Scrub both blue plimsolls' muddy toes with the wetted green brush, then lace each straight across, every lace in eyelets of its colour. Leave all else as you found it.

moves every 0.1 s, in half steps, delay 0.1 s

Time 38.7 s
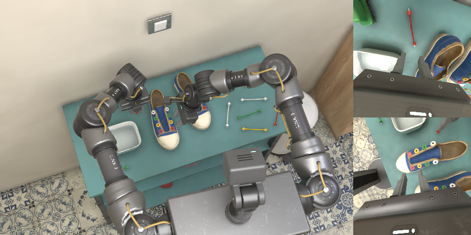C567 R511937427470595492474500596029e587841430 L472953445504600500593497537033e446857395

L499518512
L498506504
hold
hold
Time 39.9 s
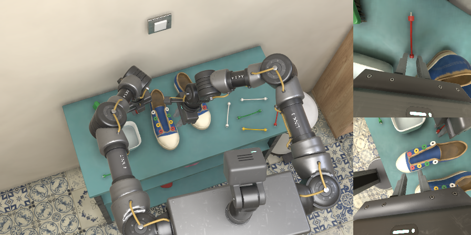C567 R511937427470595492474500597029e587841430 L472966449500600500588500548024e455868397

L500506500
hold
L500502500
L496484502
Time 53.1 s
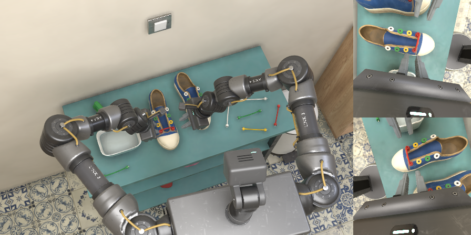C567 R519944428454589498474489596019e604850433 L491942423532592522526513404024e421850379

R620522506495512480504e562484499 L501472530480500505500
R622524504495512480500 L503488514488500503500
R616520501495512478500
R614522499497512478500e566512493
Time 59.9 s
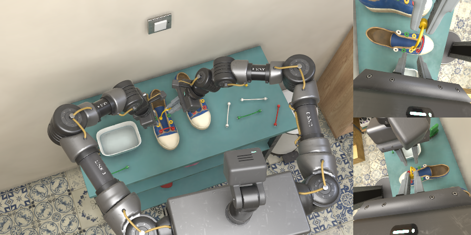C567 R504921432441579484473500596010e605850433 L490936428530595508526500403028e428842384

L526500507498500504494
L533500511498500504500
L528502509498498504500
L518502505
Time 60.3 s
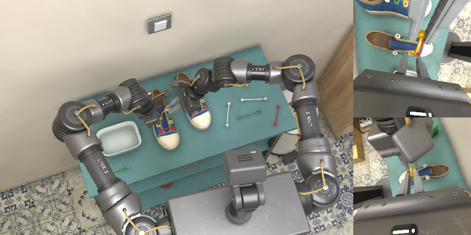C567 R504921432441579484473500596010e605850433 L494936429529596507526500403022e432842387

hold
hold
hold
L500498500500500500478
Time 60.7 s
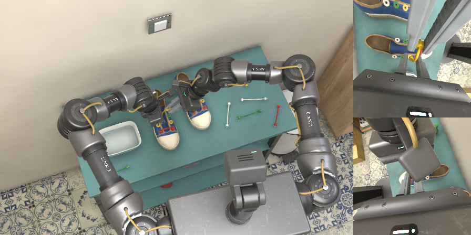C567 R504921432441579484473500596010e605850433 L496937430528596507527499404022e435842389

hold
hold
hold
R500510500498500502500 L498494500502500496500
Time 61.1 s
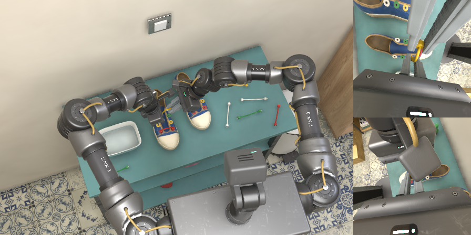C567 R504921432441579484473500596010e605850433 L496936430527596507527499404010e435842389

R500526500498500506500 L498482500503500488500
R502544500496502510500 L498470498505500480500
R500552500497502512500 L500458498507500474500
R500552500497502514500 L498458498509500474500
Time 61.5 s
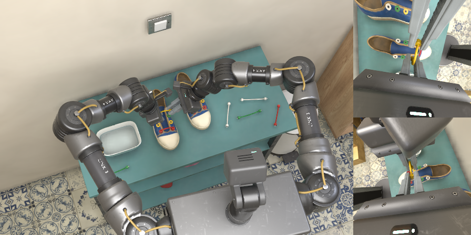C567 R504927432437576482474501596010e607858433 L496932430536593509527499404010e428842384

R500546500499500512500 L498464500507500478500
R502534500498500508510 L498478500505500486500
R502518500 L502488500502502492500
R502506500500500502500
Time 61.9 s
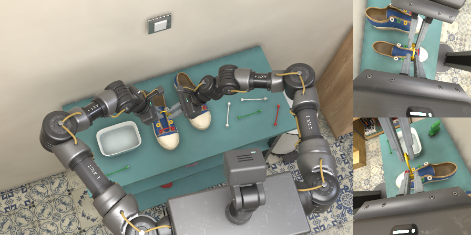C567 R504935432432571481474500596020e609865433 L496926430547587514527500404010e421843379

R500500500
R502500500502500496500
R504500502503500488500e480472503
R506502502505500478503
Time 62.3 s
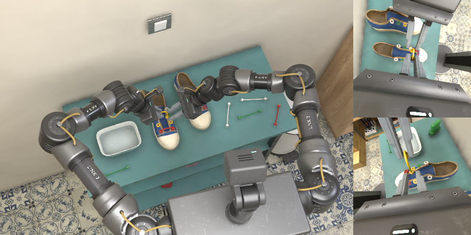C567 R504936432432571482474500596020e609865433 L496926430548587513526500403010e421844379

R508502502509500470500
R510504502508500466505
R510504502510500463500
R512504503510500463500
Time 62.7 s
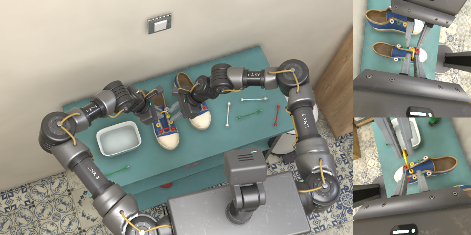C567 R506936433448584486474500596025e598855433 L496926430548587513526500403010e421843379

R512502503510500463500
R512500503509500468503
R510500502507500474500
R506500502505500482500
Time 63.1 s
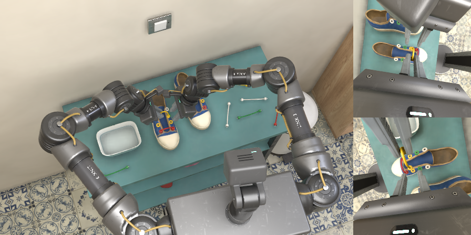C567 R508937433468595491474500596028e586848430 L496926430548587513526500403010e421843379

R504500500
hold
hold
hold
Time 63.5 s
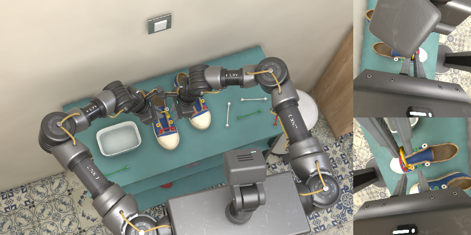C567 R509937433474596493474500596028e583847429 L496926430548587513526500403010e421843379

hold
R486500497500500500496
R474498493502500500494
R465498490
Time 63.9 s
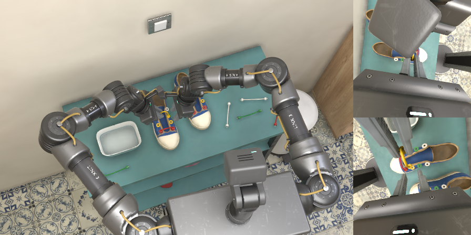C567 R508937433474596493474500597028e583847429 L496926430548587513526500403010e421843379

R469498489502500500500
R482498495502500500500
hold
hold
